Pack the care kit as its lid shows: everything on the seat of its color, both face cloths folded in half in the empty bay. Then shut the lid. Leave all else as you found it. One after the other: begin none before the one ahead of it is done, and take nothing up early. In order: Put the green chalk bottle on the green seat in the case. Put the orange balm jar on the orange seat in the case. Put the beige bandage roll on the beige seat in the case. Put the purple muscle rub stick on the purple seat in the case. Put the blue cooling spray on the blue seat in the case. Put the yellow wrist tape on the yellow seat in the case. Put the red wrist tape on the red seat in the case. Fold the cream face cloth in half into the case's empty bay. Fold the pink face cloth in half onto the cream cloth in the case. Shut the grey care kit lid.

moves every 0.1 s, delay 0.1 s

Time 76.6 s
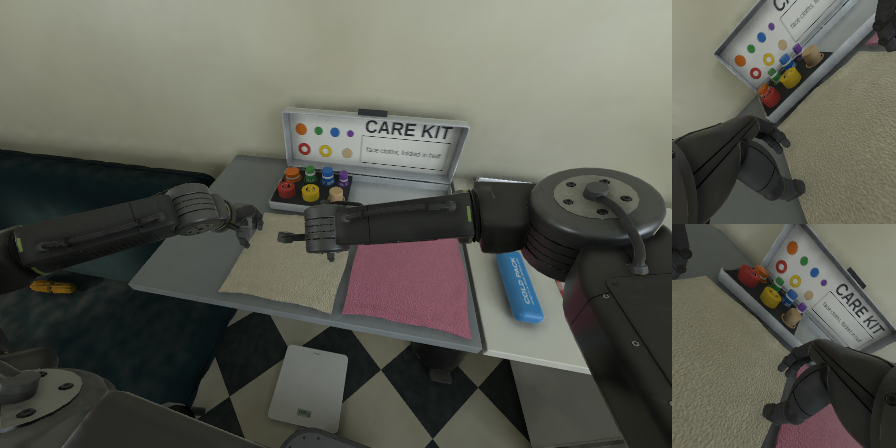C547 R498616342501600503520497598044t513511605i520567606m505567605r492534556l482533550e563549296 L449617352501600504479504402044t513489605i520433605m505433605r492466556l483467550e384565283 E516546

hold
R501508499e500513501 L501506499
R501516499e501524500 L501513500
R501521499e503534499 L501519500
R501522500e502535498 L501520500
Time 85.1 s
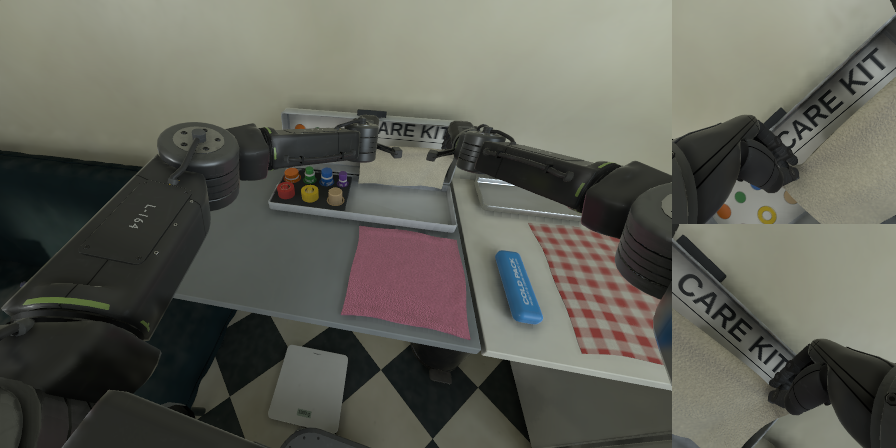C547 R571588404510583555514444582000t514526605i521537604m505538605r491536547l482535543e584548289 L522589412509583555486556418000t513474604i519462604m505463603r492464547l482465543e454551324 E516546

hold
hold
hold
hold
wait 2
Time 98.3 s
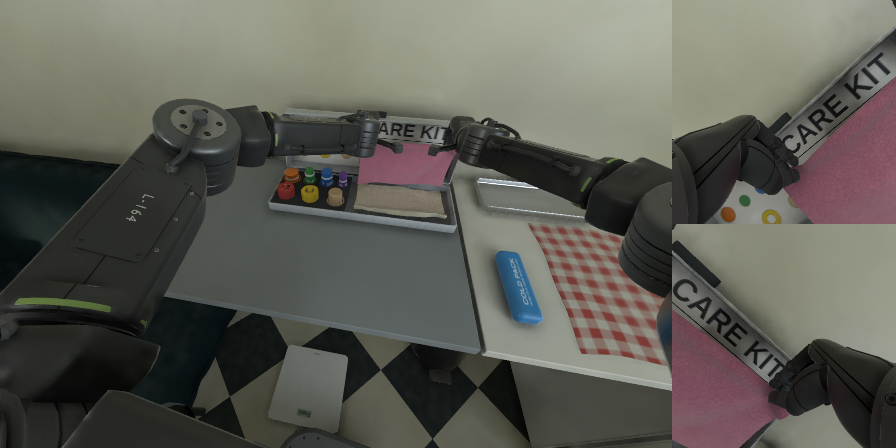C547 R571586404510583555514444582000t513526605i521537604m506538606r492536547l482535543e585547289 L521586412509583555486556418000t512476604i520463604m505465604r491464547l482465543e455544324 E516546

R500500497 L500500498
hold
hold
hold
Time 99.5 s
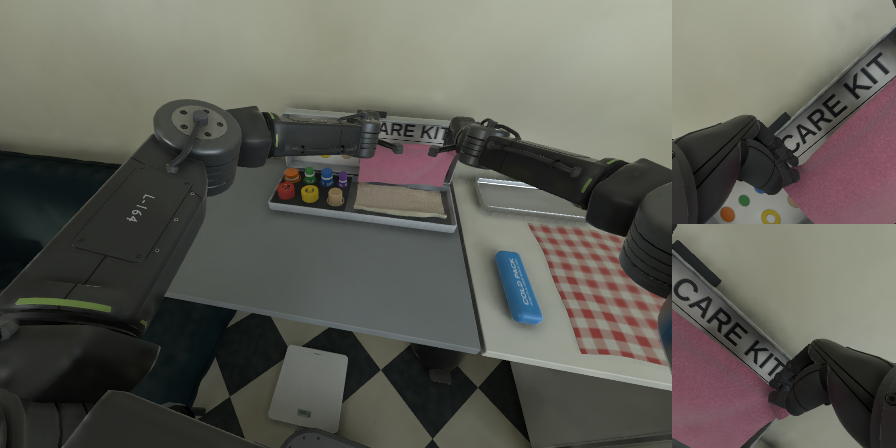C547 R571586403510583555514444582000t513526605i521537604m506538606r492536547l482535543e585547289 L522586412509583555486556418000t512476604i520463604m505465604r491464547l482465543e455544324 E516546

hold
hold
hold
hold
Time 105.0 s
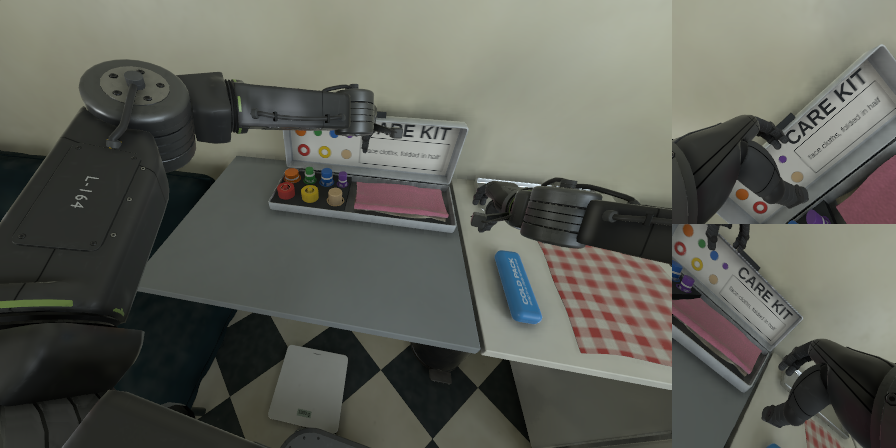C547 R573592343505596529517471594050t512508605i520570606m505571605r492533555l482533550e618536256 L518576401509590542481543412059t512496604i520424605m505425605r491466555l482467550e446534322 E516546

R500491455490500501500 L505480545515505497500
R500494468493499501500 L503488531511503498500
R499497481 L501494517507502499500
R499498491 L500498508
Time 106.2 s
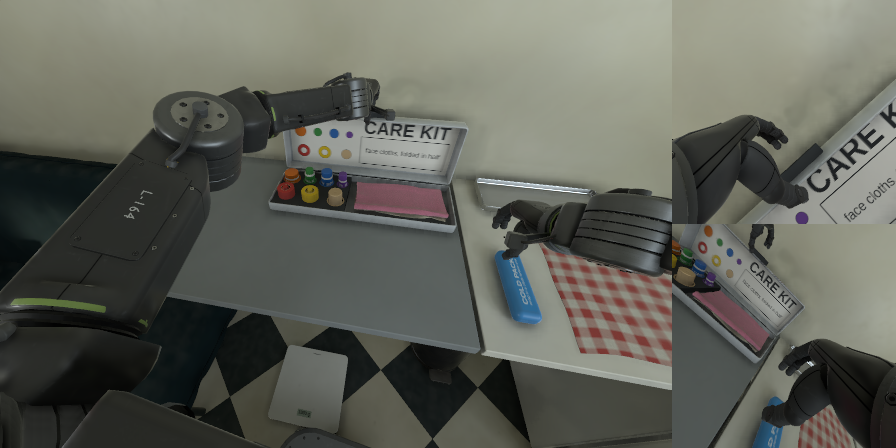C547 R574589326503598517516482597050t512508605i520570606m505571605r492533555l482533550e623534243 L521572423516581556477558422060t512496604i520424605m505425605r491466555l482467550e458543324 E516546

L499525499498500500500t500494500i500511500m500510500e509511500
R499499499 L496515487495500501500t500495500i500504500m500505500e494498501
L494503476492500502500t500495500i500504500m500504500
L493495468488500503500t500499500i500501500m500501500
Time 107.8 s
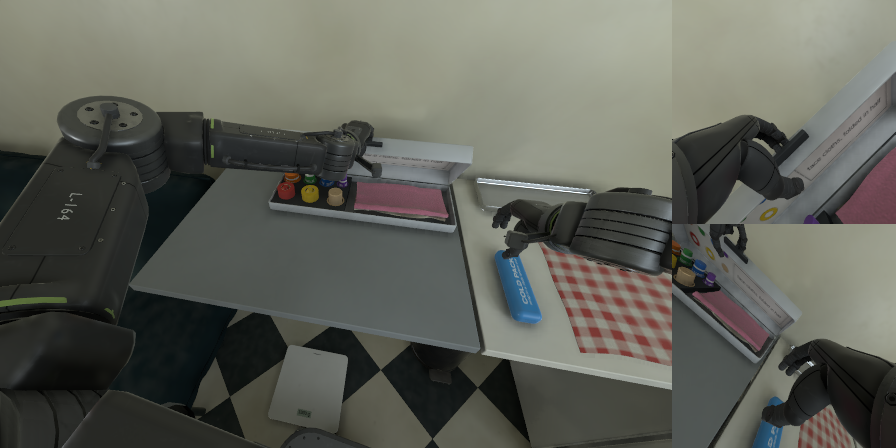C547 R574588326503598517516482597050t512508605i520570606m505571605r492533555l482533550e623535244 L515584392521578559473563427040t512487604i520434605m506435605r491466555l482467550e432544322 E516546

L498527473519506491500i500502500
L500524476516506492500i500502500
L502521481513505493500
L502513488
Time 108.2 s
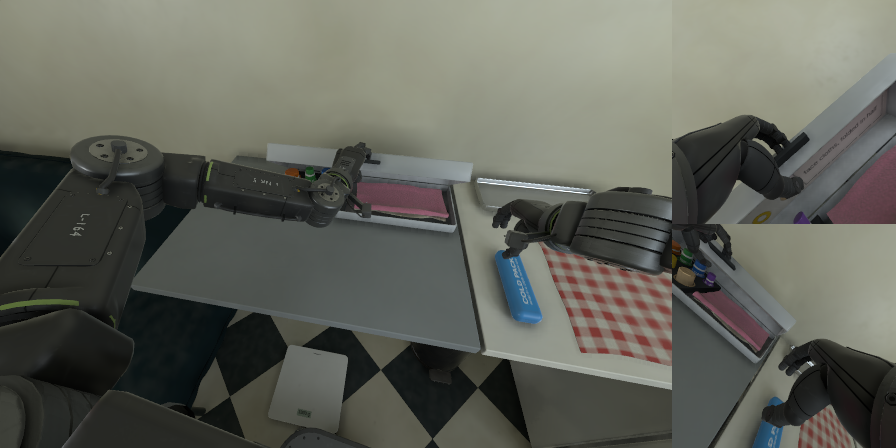C547 R574588326503598517516482597050t512508605i520570606m505571605r492533555l482533550e623534244 L515590384530563572475578442038t513486604i520435605m505436605r491466555l482467550e427555321 E516546

Li500499500
L501503498502501499500
hold
Lm500498501
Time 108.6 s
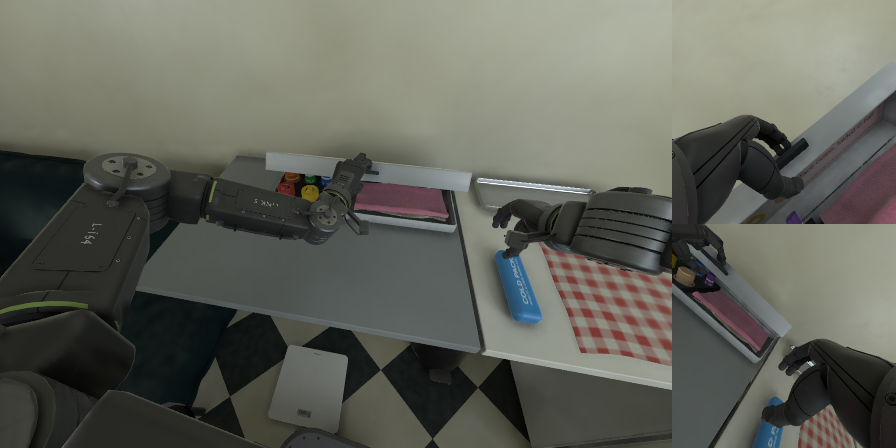C547 R574588326503598517516482597050t512508605i520570606m505571605r492533555l482533550e623534244 L515594380535555576477584450037t513486604i520436605m505436605r491466555l482467550e426560321 E516546

hold
hold
L501493505498500501500m500497501
L501487510496500502500
L502486512492500504500e502479502
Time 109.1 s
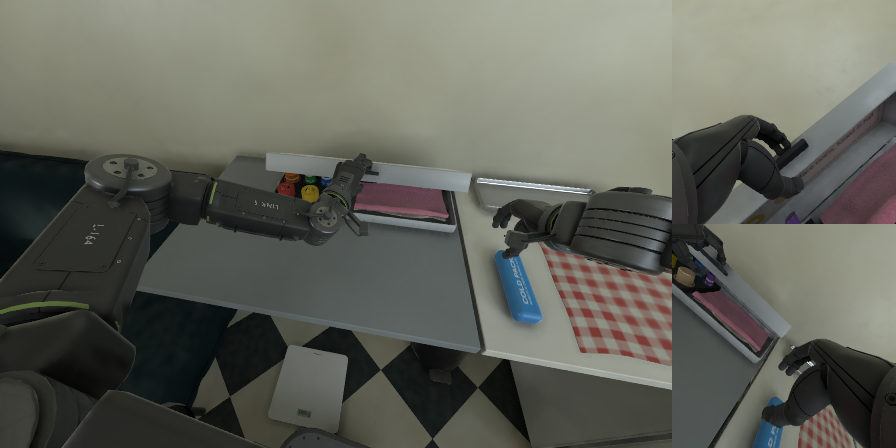C547 R574588326503598517516482597050t512508605i520570606m505571605r492533555l482533550e623534244 L516594380535555576477584451038t513486604i520435605m505436605r491466555l482467550e426560321 E516546

L502491510487500506500
L502497507483500508500
L502501505481500509500
L502509502484500508500
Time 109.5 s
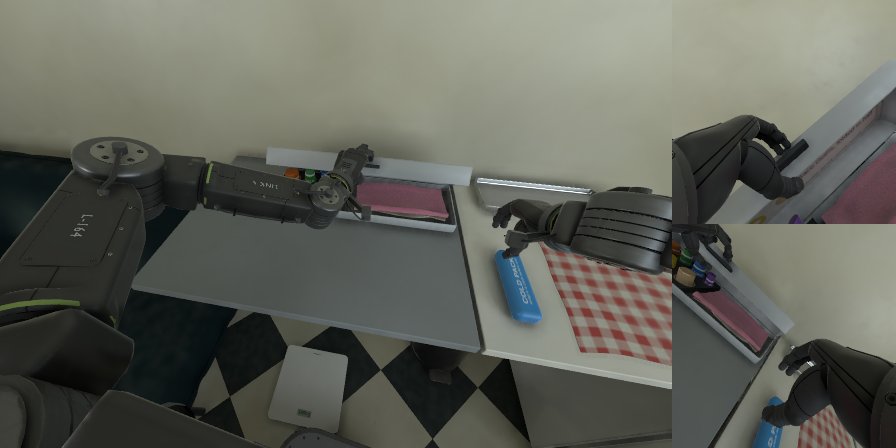C546 R574588326503598517516482597050t512508605i520570606m505571605r492533555l482533550e623534244 L516590384532564569473576441038t513486604i520435605m505435605r491466555l482467550e427553322 E516546

L501517498488500505500
L499525494494500502500m500495504
L498532493499500500500m500493504e500515501
L497536493505500498500e500524500
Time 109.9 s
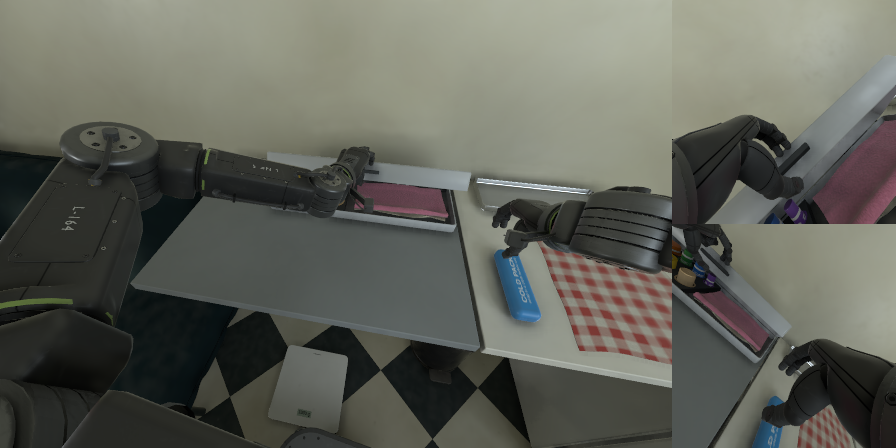C546 R574588327503598518516482597050t512508605i520570606m505571605r492533555l482533550e623535246 L516592383528575560469567432035t513486604i520437605m505439603r491466555l482467550e428550323 E516546

L497538494509500496500i500496501m500489505
L497540496512500494500m500488505
L497539499513500493500i499495501m500486505
L498537502511500494500m500485505
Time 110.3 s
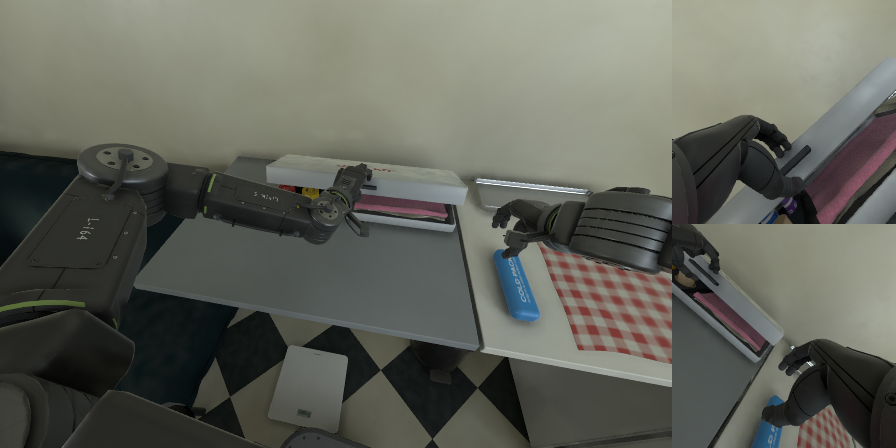C546 R574588327503598518516482597050t512508605i520570606m505571605r492533555l482533550e623535246 L516599378530568566471573438034t512486604i520438605m505441603r491466555l482467550e427559323 E516546

L499533505508500495500i499494500m500485505
L499529507505499497500m499484505e509520499
L499526508503499497500i500495500m499484505e510515500
L499523509m498484505e509511500
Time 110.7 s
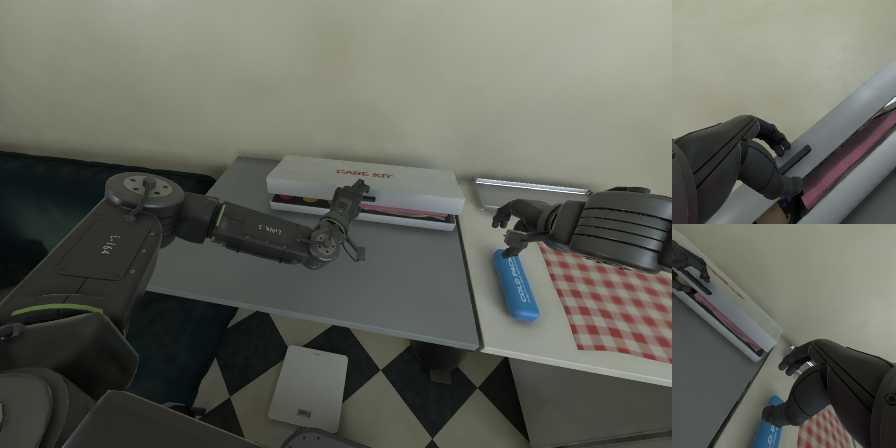C546 R574588327503598518516482597050t512508605i520570606m505571605r492533555l482533550e623535246 L515608375535554576476584451036t512486604i519435605m506439604r491466555l482467550e428569322 E516546

L499520510500500499500m498484504
L498517510m497483504
L499516511i500501500
L499513511i500502500
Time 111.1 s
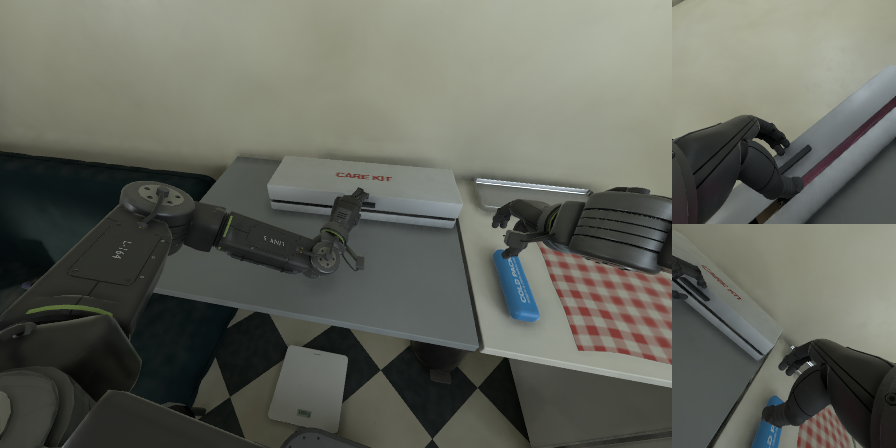C546 R574588327503598518516482597050t512508605i520570606m505571605r492533555l482533550e623535246 L515613374536551578478586454038t512486604i520432605m507437605r491466555l482467550e429572322 E516546

L499510511i500503500m496484503
hold
Lm496487503
Lm496488503
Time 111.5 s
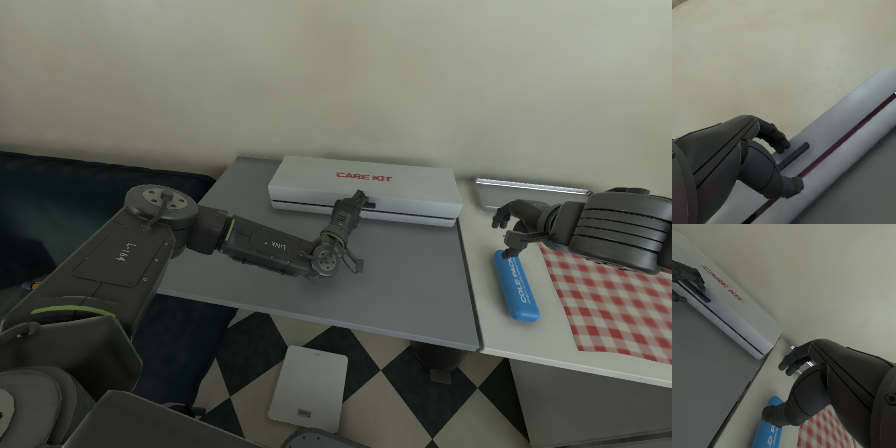C546 R574588327503598518516482597050t512508605i520570606m505571605r492533555l482533550e623535246 L515615374537551578478586454039t512486604i519435605m506433605r491466555l482467550e430573321 E516546

Lm496489503
Lm496489503
L498501509m496490503
L498496508
L496493502m496491503
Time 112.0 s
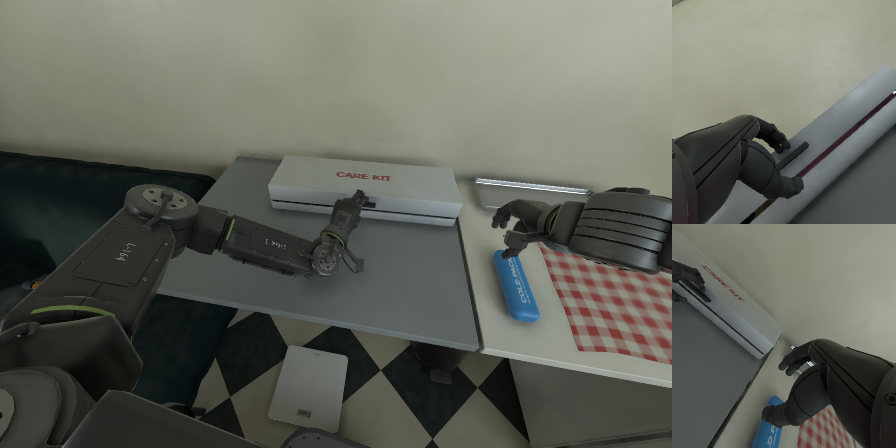C546 R574588327503598518516482597050t512508605i520570606m505571605r492533555l482533550e623535246 L515615374537551578477586454039t512486604i519435605m505433605r491466555l482467550e430573321 E516546

L493493491497499500500e488501496
L488491480495498501500t500506500i500495500m496483502e479501493
L482485472492498503500t500511500i500489500m496478499e472493492
L475477468488498505500m499484498e466481491
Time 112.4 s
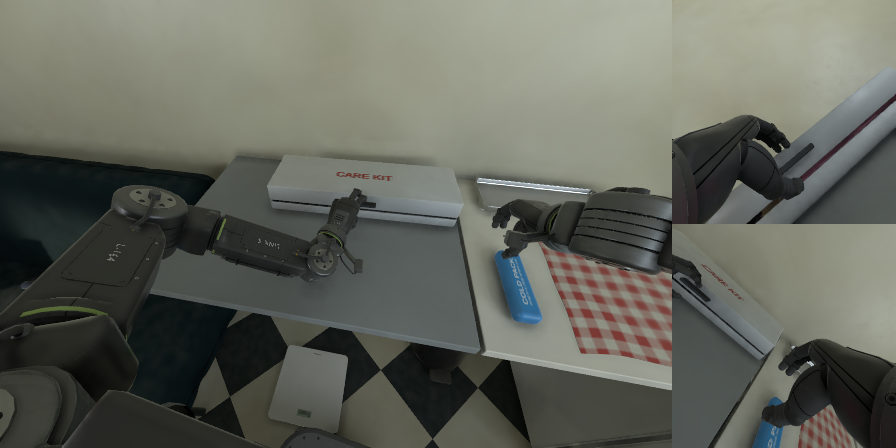C547 R574589326503598517516483597050t512508605i520570606m505571605r492533555l482533550e623534243 L513612370535555576477584450049t512489605i520432605m502422608r491466555l482467550e427572318 E516546

L470471468484498507500m503502498
L467468469481498508500m505510499
L466468471480498509500m503510499
L469470473482498508500
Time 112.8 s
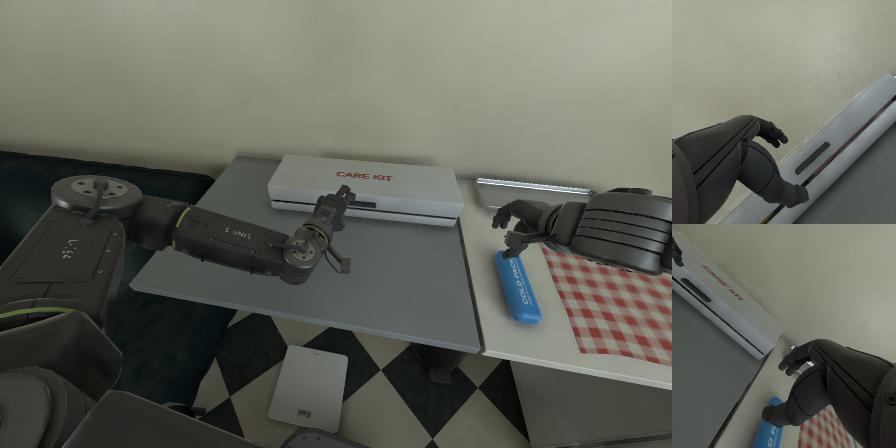C547 R574588326503598517516482597050t512508605i520570606m505571605r492533555l482533550e623534244 L503604360529569566473572436061t512497604i520424605m505421606r491466555l482467550e415565315 E516546

L473475477485498507500
L481482482489499505500
hold
hold
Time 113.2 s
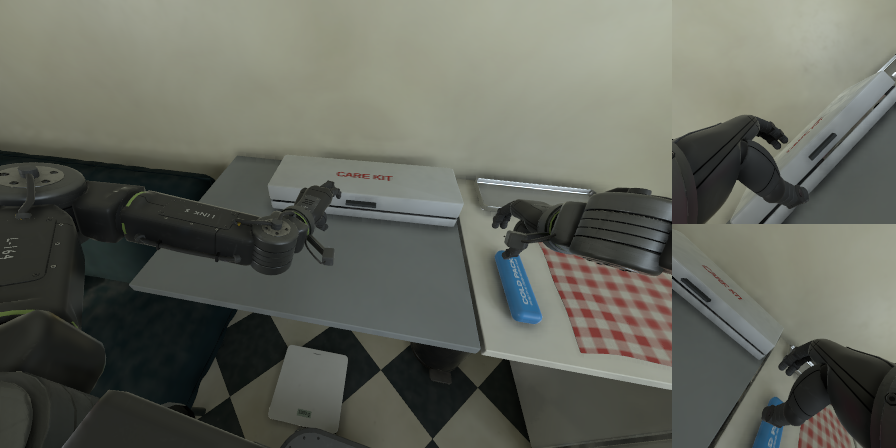C547 R574588326503598517516482597050t512508605i520570606m505571605r492533555l482533550e623534244 L496598354523580556470560426060t512497604i520424605m505424605r491466555l482467550e405557310 E516546

hold
L499499499
Le501496501
hold
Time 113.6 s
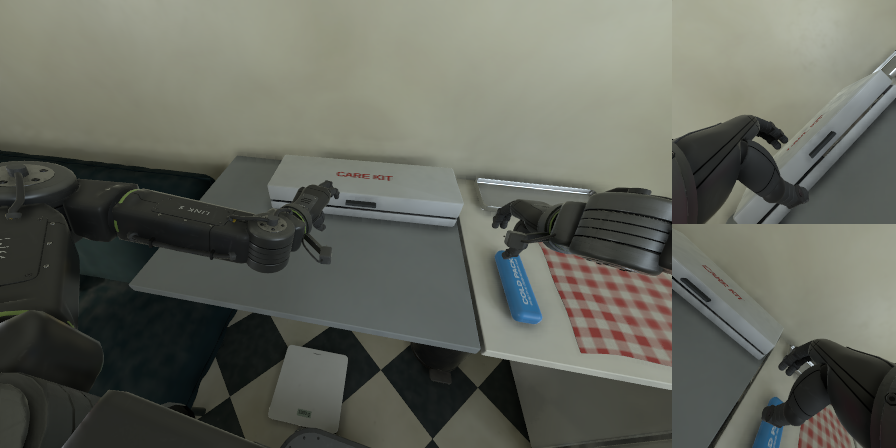C547 R574589326503598517516483597050t512508605i520570606m505571605r492533555l482533550e623534244 L495597352522582553469558424060t512497604i520424605m505424605r491466555l482467550e404556309 E516546

hold
hold
hold
L506500509496499502500t500497500i500503500m500503500
L513500518492498503500t500495500i500505500m500505500
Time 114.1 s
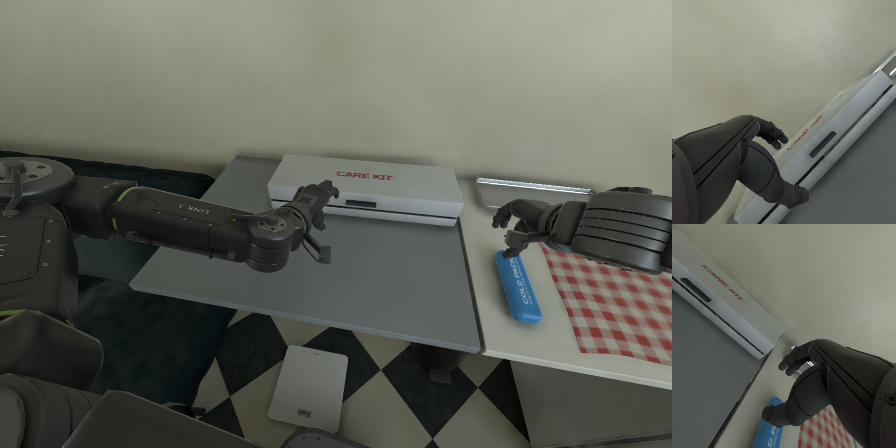C547 R574588326503598517516483597050t512508605i520570606m505571605r492533555l482533550e623534244 L495596352522582553469558424060t512497604i520424605m505424605r491466555l482467550e404554309 E516546

L521500529487497505500t500495500m500505500
L525500535485497505500t500495500i500505500m500505500
L527500538484496506500t500495500i500505500m500505500e540482521
L528500539483496506500t500496500i500505500m500505500e543481520
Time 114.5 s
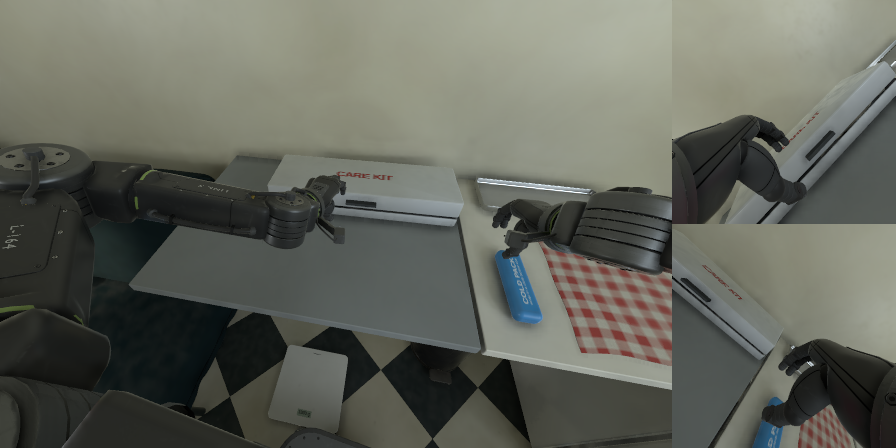C547 R574588326503598517516482597050t512508605i520570606m505571605r492533555l482533550e623534244 L500597360517588544469547417049t513491604i519430605m505430605r491466555l482467550e411552314 E516546

L528500539483496506500t500496500i500505500m500505500e547483519
L528500539483496506500t500496500i500505500m500505500e547485516
L528500539484496505500t500496500i500505500m501505500
L527501537485497505500t500496500i500505500m501505500
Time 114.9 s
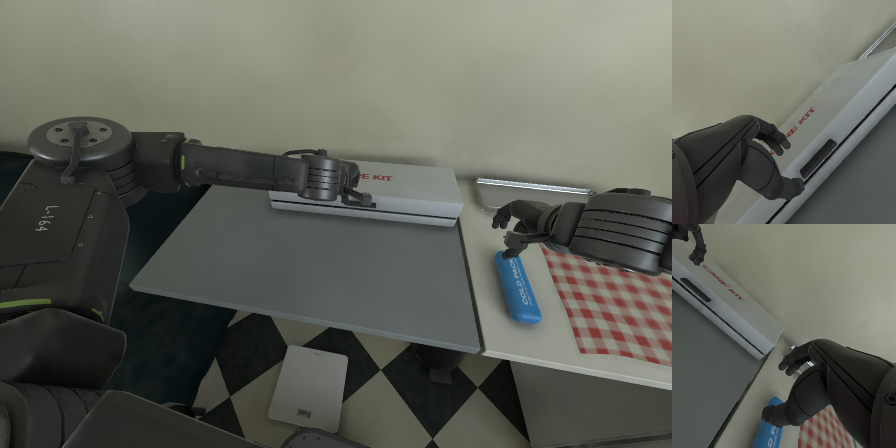C547 R574589326503598517516482597050t512508605i520570606m505571605r492533555l482533550e623534244 L507598371510595529470531410039t513487604i519435605m505435605r491466555l482467550e425546320 E516546

L522505530488498504500t500496500i500505500m500505500
L515509521491498503500t500496500i500505500m500505500
L508513513t500496500i500505500m500505500
L503515507t500496500i500505500m500505500
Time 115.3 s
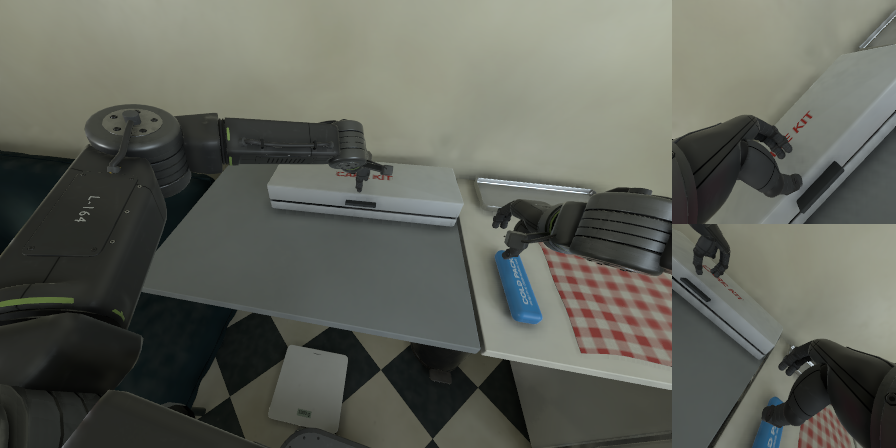C547 R574588326503598517516483597050t512508605i520570606m505571605r492533555l482533550e623534243 L515600382503599512472512405027t513482604i519442605m505442605r491466555l482467550e439545323 E516546

L501515504t500496500i500505500m500505500
L500515502500500500500t500495500i500505500m500505500
L499512501t500495500i500505500m500506500
L499511500t500495500i500506500m500506500
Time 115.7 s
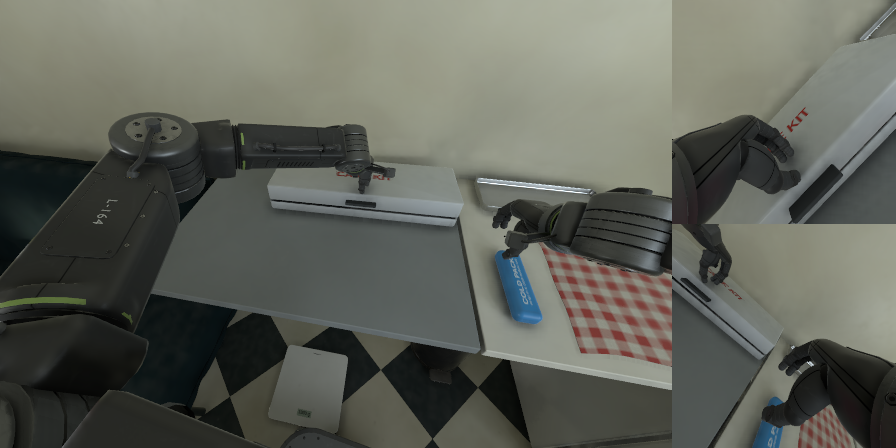C547 R574588326503598517516482597050t512508605i520570606m505571605r492533555l482533550e623534243 L517605384503599510473510404016t513477605i520449606m505449606r491466555l482467550e442548324 E516546

L499511500t500495500i500506500m500506500
L499511499t500495500i500506500m500506500
L499514500t500496500e505504501
L499515501t500497500i500503499
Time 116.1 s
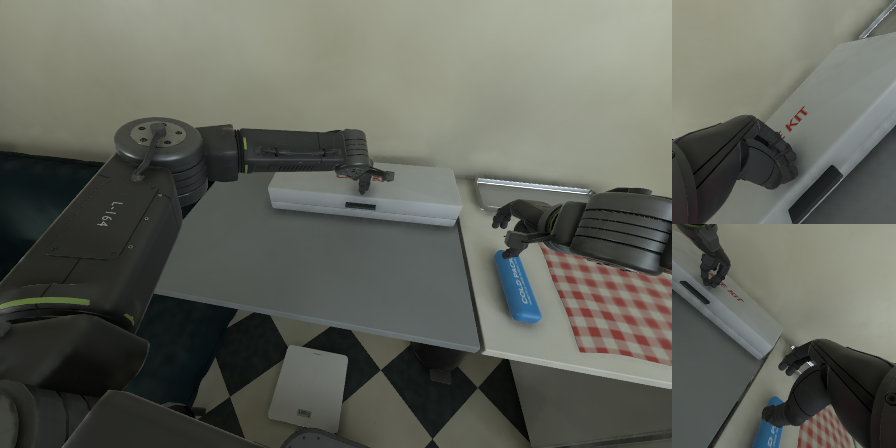C546 R574588326503598518516482597050t512508605i520570606m505571605r492533555l482533550e623535244 L517606385503599510473511404002t513470604i520455606m506456606r491466555l482467550e442550325 E516546

L499515502t500498501
hold
Lt500499501
Lt500499500i499504499m500502499
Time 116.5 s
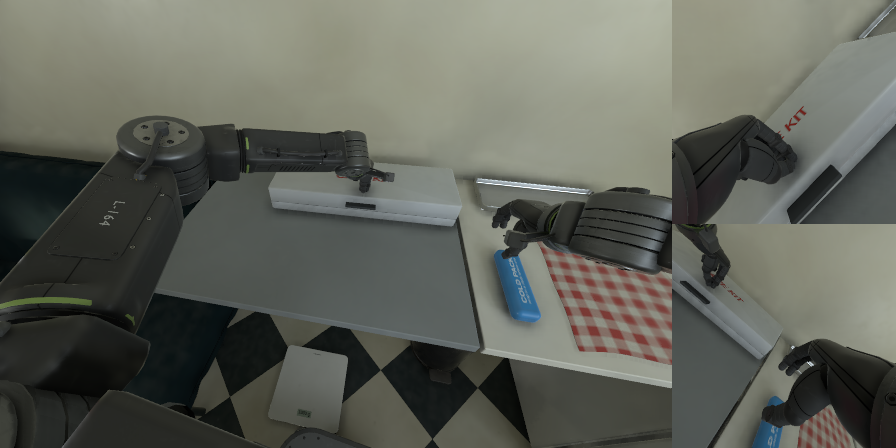C546 R574588327503598518516482597050t512508605i520570606m505571605r492533555l482533550e623535245 L517607386503599511473511404000t513463603i520457606m505458605r491466555l482467550e443549326 E516546

Lt501486494i497511496m499508496r500500498l500500499
Lt503476485i495516492m498514491l501500498
L498509501t504472482i494518491m498516490r500500497
L498500499m498514491l501500498
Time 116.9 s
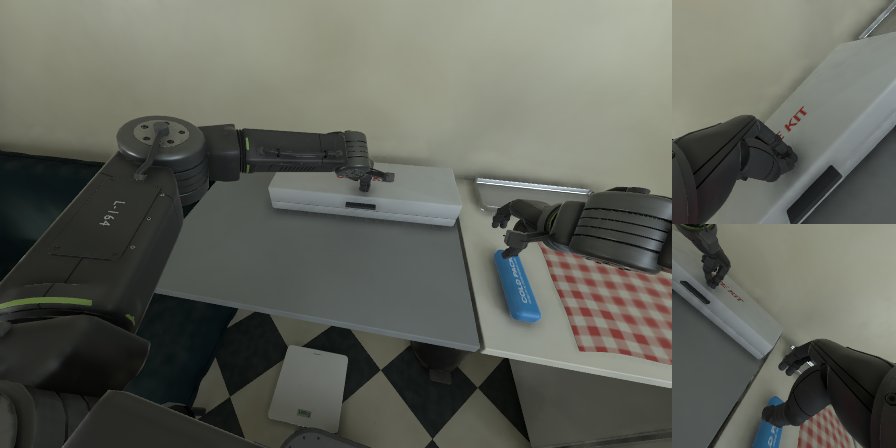C546 R574588327503598518516482597050t512508605i520570606m505571605r492533555l482533550e623535245 L517607386503599511473511404000t513461603i520458606m505459604r491466554l482467549e443549326 E516546

L497489498t504475484r500500498l500500498
L497478497r500500498l500500498
L494469492t503479488i496511494m499510493
L489468482501501500500t501498498i499498500m500496499r500500501l500500501
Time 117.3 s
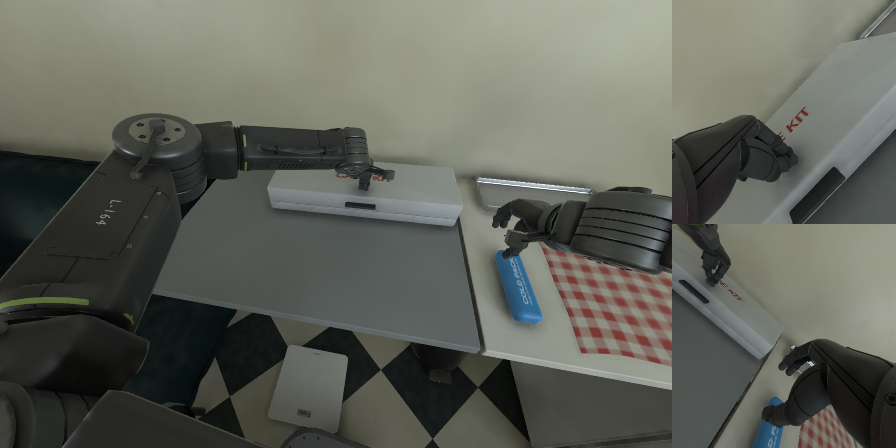C547 R574588326503598517516483597050t512508605i520570606m505571605r492533555l482533550e623534243 L516605385503599510473510404000t513459602i520461605m505461604r492466551l482467546e442548324 E516546

L481474472502501499500t500521503i501481502m501480502r500499503l500501502
L474480463503501499500t500526503i502479501m501476502r500500503l500499503e461485490
L469485457504501499500t499525503i500484500r500499503l500499503
L467486452504501499500t500513500i499489499m500490500r500500502l500500502
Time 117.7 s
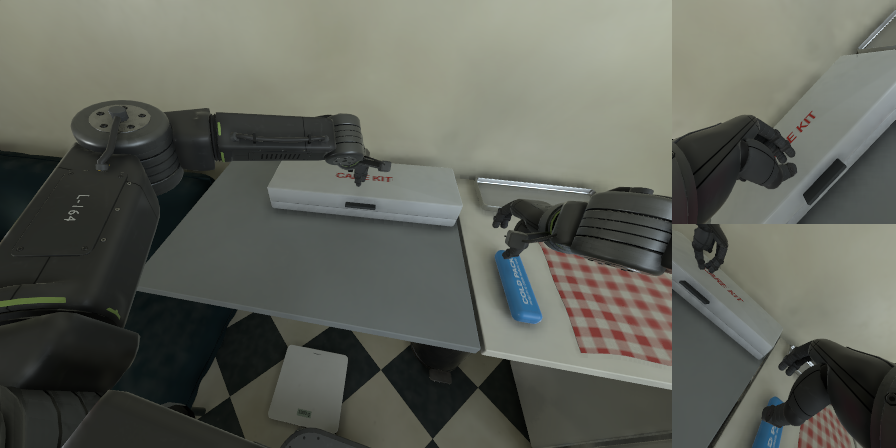C547 R574588326503598517516482597050t512508605i520570606m505571605r492533555l482533550e623534243 L512596378504599512472513405017t513474604i521445606m506444605r492466553l482468548e434543322 E516546

L466487450504501499500
L466487450504502499500
L468488454503502499500e459496480
L473490461503501499500e466495482
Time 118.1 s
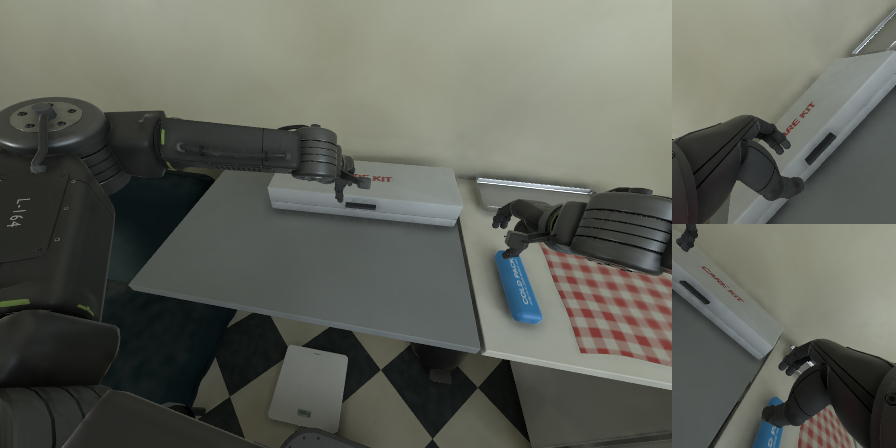C547 R574588326503598517516483597050t512508605i520570606m505571605r492533555l482533550e623534243 L502592363505598517471518406040t513487604i520435605m506434605r492466555l482467550e419541317 E516546

L480493471e478497487
hold
L495498492
hold
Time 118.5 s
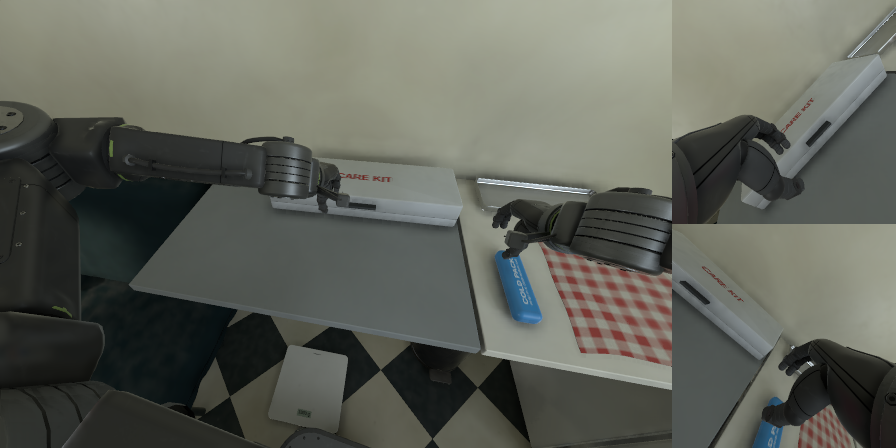C547 R574588326503598517516482597050t512508605i520570606m505571605r492533555l482533550e623534244 L495589353506598520470521407040t513487604i520434605m506434605r492466555l482467550e410540312 E516546

hold
hold
hold
hold
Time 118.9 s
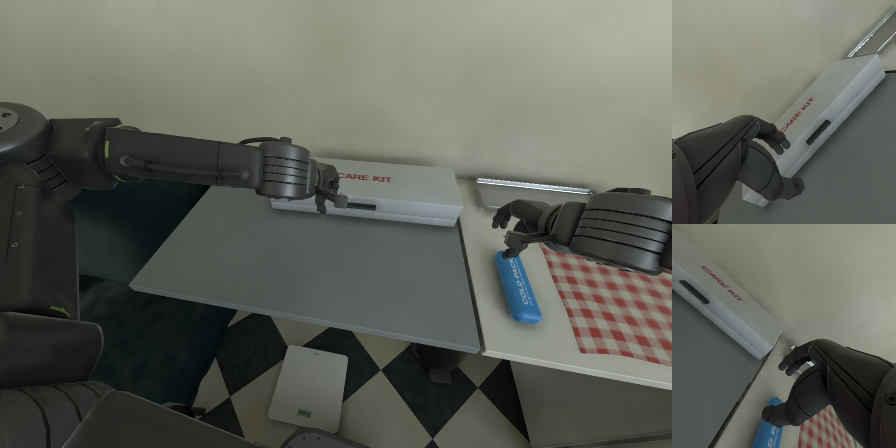C547 R574589326503598517516483597050t512508605i520570606m505571605r492533555l482533550e623534244 L495589352506598520470521407040t513487604i520434605m506434605r492466555l482467550e410540312 E516546

hold
hold
hold
hold
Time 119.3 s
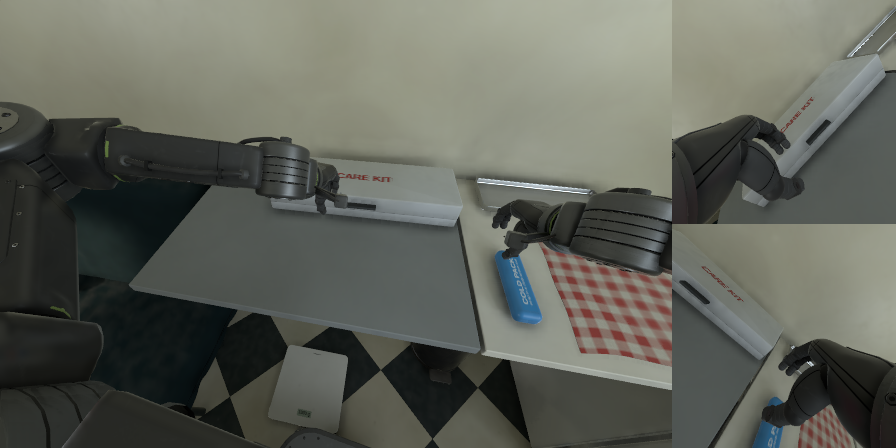C547 R574589326503598517516482597050t512508605i520570606m505571605r492533555l482533550e623534244 L495589353506598520470521407040t513487604i520434605m506434605r492466555l482467550e410540312 E516546

hold
hold
hold
hold
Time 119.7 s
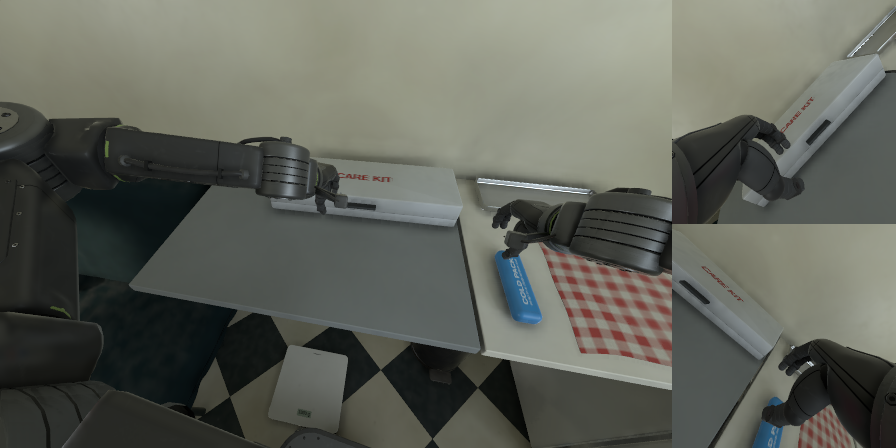C547 R574589326503598517516483597050t512508605i520570606m505571605r492533555l482533550e623534244 L495589353506598520470521407040t513487604i520434605m506434605r492466555l482467550e410540312 E516546

done
